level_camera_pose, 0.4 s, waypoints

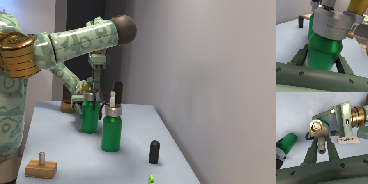R -123 411 1656, 3 100 1, -25 0 97, 25. L -135 527 1643, 30 19 -94, -95 0 -31, 66. Base. Camera 1457, 2 25 97, 100 -9 0
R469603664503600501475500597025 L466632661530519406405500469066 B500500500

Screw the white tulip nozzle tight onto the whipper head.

R469603664501600501407501537025 L466632661522519404402501478055
